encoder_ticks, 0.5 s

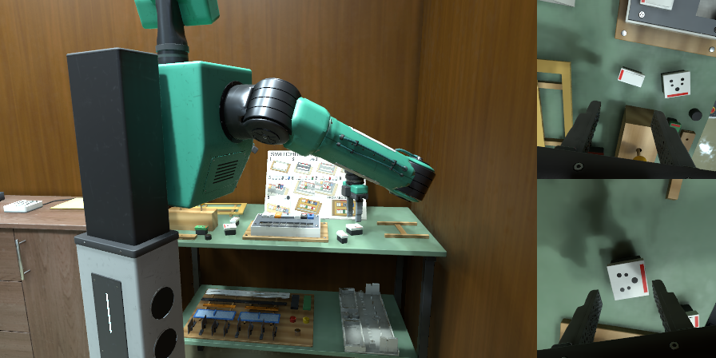R joints 55 41 -62 87 64 -92 87, 635 -288 66, -1 0 -100, -75 -66 1, 56. L joints 82 42 -92 112 81 -85 0, 524 163 158, 0 0 -100, -94 -34 0, 56. Torso joints 668. Base. Camera -627 -611 459, 87 46 -20, 47 -88 -2
2671,2520,1347,3033,2779,1005,3034,56,2980,2526,997,3321,2973,1081,2049,56,668,0,0,2048

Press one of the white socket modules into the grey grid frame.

2669,2524,1348,3037,2779,1005,3036,56,2980,2525,996,3321,2973,1080,2049,56,668,0,0,2048
